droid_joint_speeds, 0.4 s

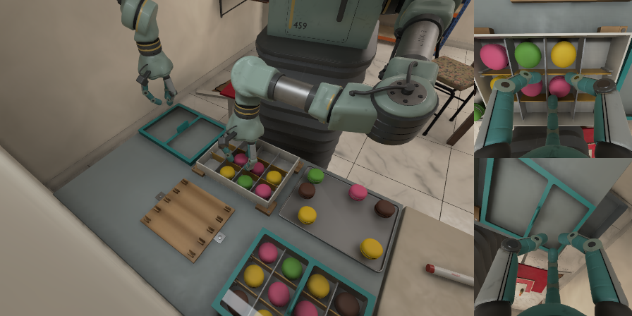R joints 107 83 -115 133 -125 99 -57, 318 -386 119, 0 0 -100, -23 -97 0, 21, tips 0 -19 147, 16 9 146, -16 9 147. L joints 76 1 -94 103 -147 108 -4, 395 -94 46, 13 -3 -99, 30 -95 6, 44, tips 0 31 146, 26 -15 147, -26 -15 146. Torso joints 463. Base. Camera 801 77 553, -60 -28 -75, -40 92 -2

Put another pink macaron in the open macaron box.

[0.00, 0.00, 0.00, 0.00, 0.00, 0.00, 0.00, 0.85, 0.000, 0.000, 0.000, 0.000, 0.000, 0.000, 0.000, 0.000, 0.000, 0.01, -0.01, 0.01, -0.01, 0.01, 0.00, 0.00, 0.68, 0.000, 0.000, 0.000, 0.000, 0.000, 0.000, 0.000, 0.000, 0.000, 0.000, 0.000, 0.000, 0.000]
